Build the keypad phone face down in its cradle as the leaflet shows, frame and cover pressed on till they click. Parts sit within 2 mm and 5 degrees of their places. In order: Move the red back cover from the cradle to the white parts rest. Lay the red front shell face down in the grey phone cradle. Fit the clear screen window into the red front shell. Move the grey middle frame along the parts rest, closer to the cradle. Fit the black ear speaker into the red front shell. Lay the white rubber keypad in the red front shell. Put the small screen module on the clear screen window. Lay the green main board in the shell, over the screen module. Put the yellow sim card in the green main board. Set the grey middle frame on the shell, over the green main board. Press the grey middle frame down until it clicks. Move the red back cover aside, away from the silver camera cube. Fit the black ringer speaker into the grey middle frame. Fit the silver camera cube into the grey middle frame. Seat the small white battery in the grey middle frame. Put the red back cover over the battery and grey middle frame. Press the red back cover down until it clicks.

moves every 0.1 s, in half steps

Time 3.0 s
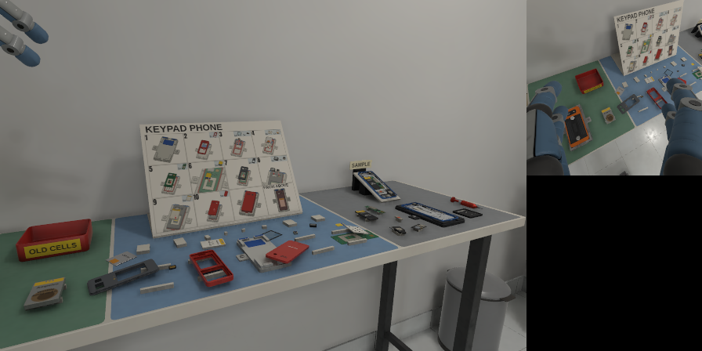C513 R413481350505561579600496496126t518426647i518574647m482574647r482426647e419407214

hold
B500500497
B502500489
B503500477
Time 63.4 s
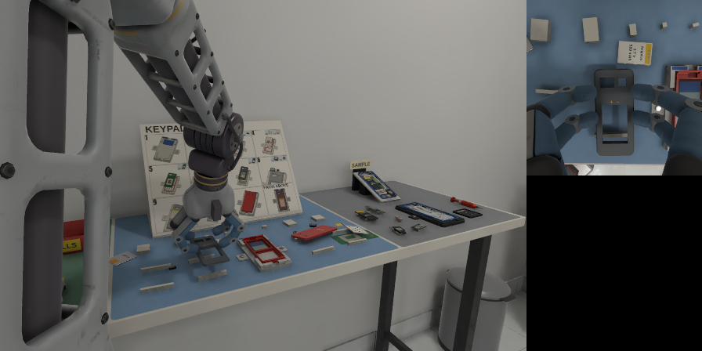C513 R470568399484594531591501542037t518473631i518526630m482528631r482472631e468467296

R512528503
R503516502m500490496r500510496
R500508500
hold
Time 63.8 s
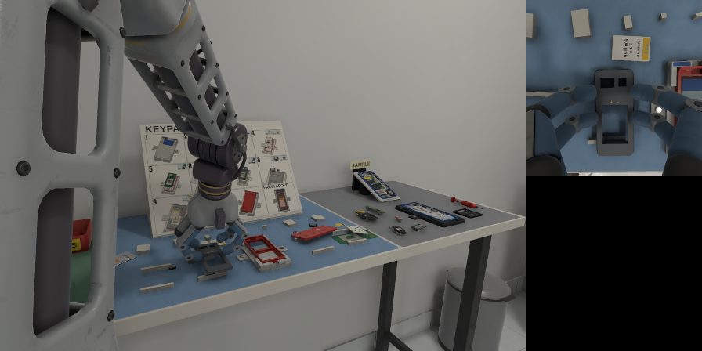C513 R471571399485594531591501541037t518473631i518526630m482528631r482472631e469467298

Rm500489496r500511496
Rr500511495
R500502500
R500506500m500488495r500512495
R500510500
R500510500
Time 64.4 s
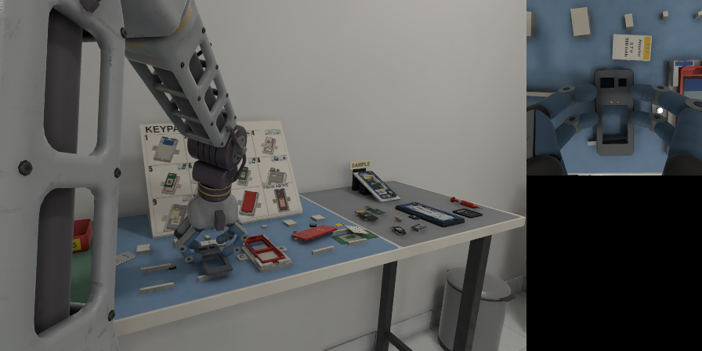C513 R471572399485594531591501541037t518473631i518526630m482528631r482472631e469467299

R500510500m500487495
R500510500r500513495
R500500500m500487495
Rr500514495
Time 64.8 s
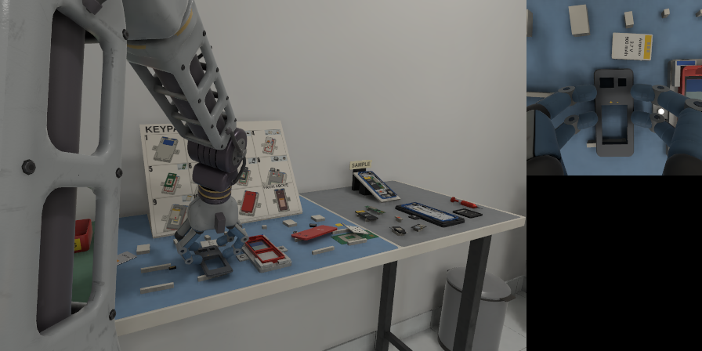C513 R471573399485594531591501541037t518473631i518526630m482528631r482471631e469467299

Rm500487495
Rm500486495r500515494
hold
hold
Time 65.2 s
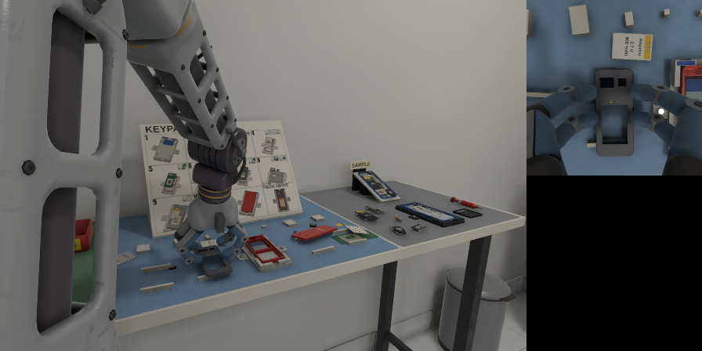C513 R471573400485594531591501541037t518473631i518526630m482528631r482471631e469467299

Rt500496500i500505500m500490495r500511495
Rt500492503i500508503m500493499r500508499
Ri500508505m500495502r500506502
Ri500505504m500497503r500504503
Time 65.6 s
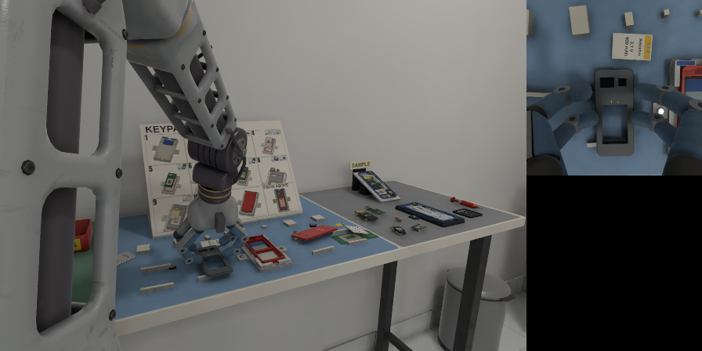C513 R471573400485594531591501541048t518468632i518532632m482528631r482472631e469467299

Rm500498503r500503502
Rm500500502r500501502
R499504502m500501502r500500502
Rm500503502r500498502
Rm500504501r500496501
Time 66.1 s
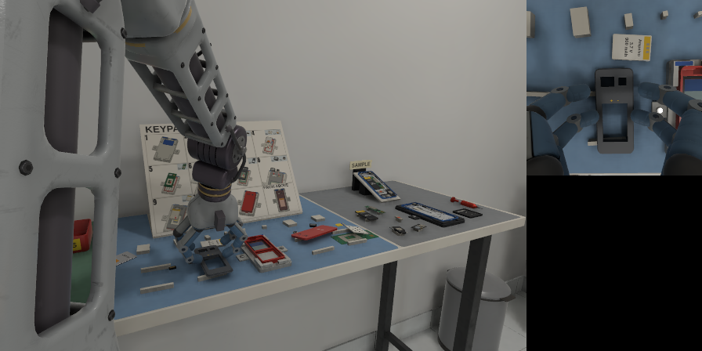C513 R471572399485594531591501541053t518466634i518535635m482528634r482472634e469467299

Rm500505501r500495501
Rm500507502r500493501
Rt500500501m500507502r500493502
R500502500502500501500m500504500r500495500
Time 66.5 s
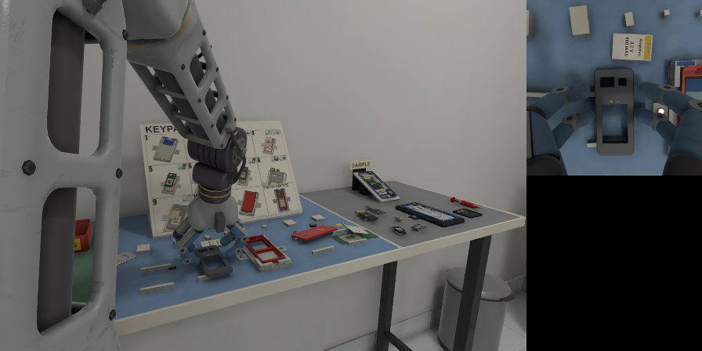C513 R471573400485594531591501541054t518465634i518535635m482535636r482466636e469467299

R500500500r500498500
Rt500499500m500500499
Rt500499500
hold
R500496500t500504496i500497496m500497496r500503496
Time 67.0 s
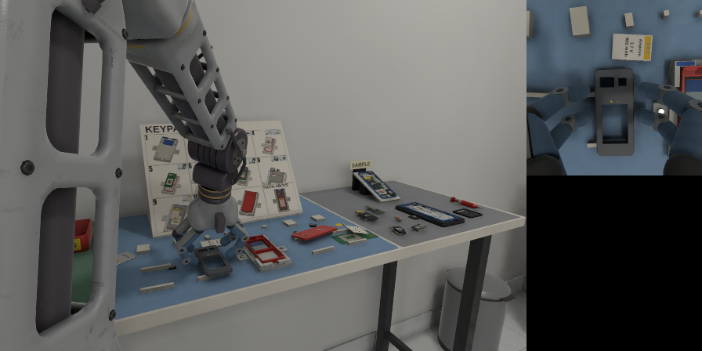C513 R471573400485594532591501541054t518465635i518535635m482535635r482465635e469467299

R500490500t500507496i500493496m500493496r500507495
R498480499t500510497i500491497m500491497r500510496
R494470499t500508499i500489499m500489499r500511499
R475464494508498503500i500490499m500490499r500510499
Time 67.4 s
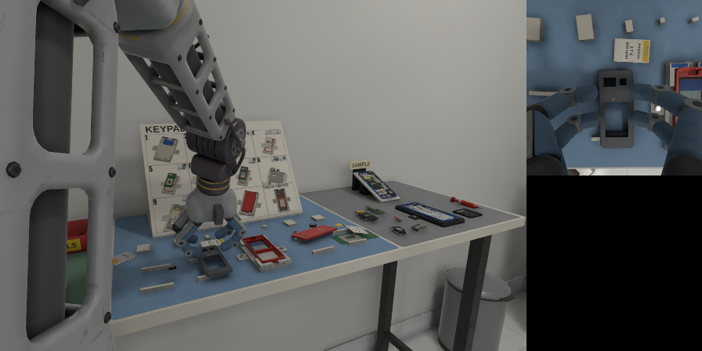C513 R470568399485593532591501541033t518475631i518524631m482524631r482476631e468467297

R445462487519494507500t500504499i500494499m500494499r500505499
R427470481528492512500t500505500i500494500m500495500r500505500
R427486478533490516500t500502500m500495500r500505500
R445502482528490515500t500502500m500496500
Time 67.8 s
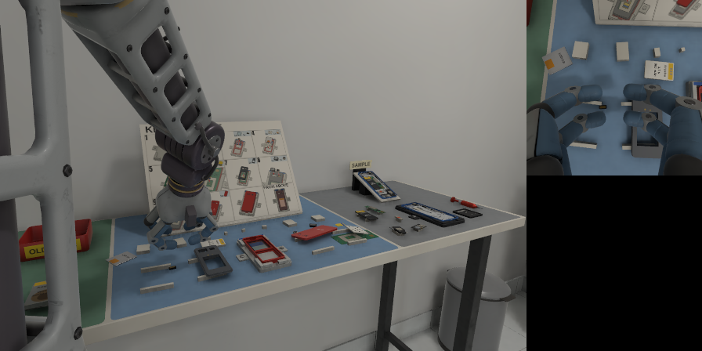C513 R456563396474583549588500547022t518480631i518518631m482518631r482482631e466465284

R465508488519494512500t500503500
R484510495512496507500t500504500
Rt500501499i500496498m500497499r500503499
Rt500501500i500499499m500500501r500500501
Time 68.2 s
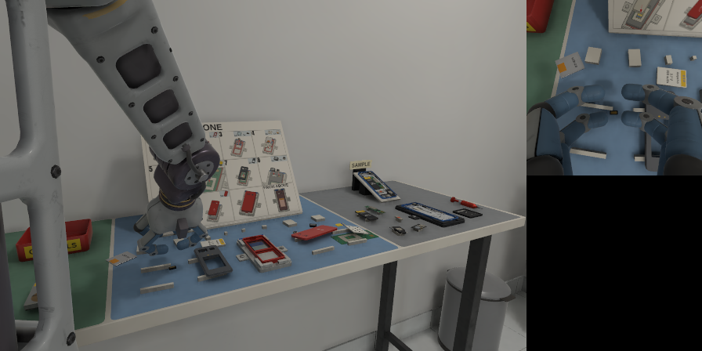C513 R452564395469578554587500549017t518482630i518515630m482515630r482485630e466465281

Rt500501500m500501500r500499500
Rm500501500
R498502499497500498500i500501501
R497504501492500495500
R496512502488500493500
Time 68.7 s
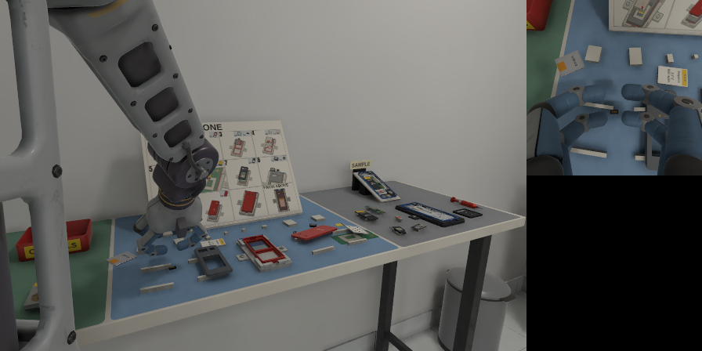C513 R452565395470579553587500549016t518484630i518516630m482516630r482484630e466465282

R498526503484500492500
R497534501484500492500
R499534502
R498526499
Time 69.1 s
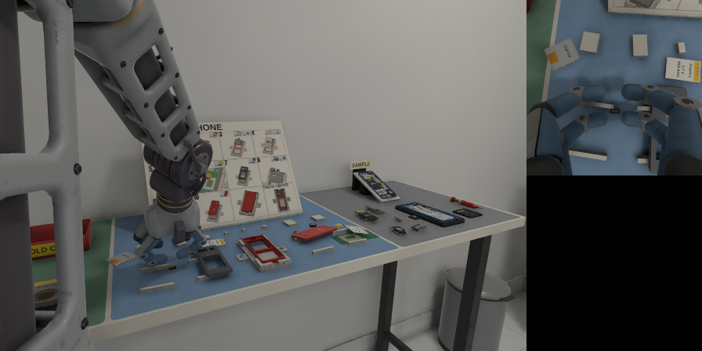C513 R452571395475586544587500549016t518484630i518516631m482516630r482483630e466465288

R500520500
hold
R500504500
hold
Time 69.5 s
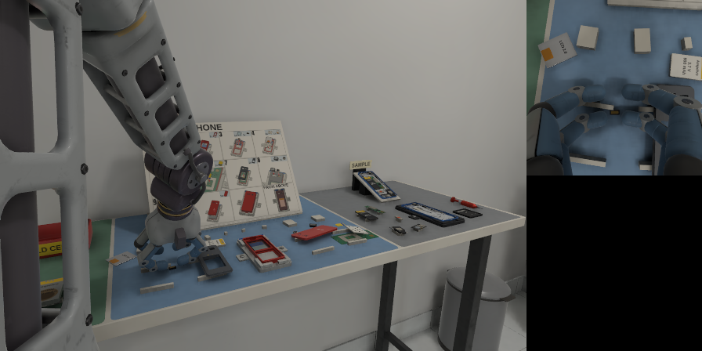C513 R452574395475586544587500549016t518484630i518516631m482516630r482483630e466466290

R500500500
hold
R500500500
R500504500
R500506500
